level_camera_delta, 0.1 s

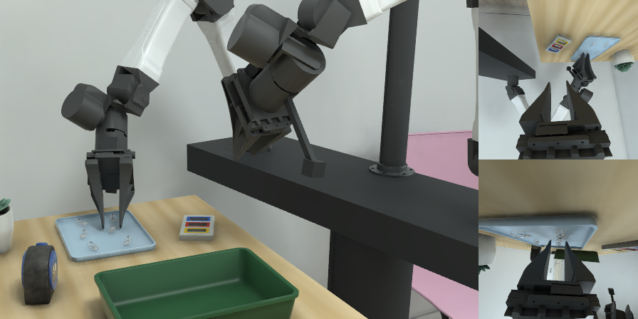R -216 378 998, 11 65 -75, 99 0 14, 26. L 13 227 902, -48 61 63, -79 1 -61, 30. Camera 1197, 0 26 97, 100 -1 0

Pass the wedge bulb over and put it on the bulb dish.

R500500500 L500500500
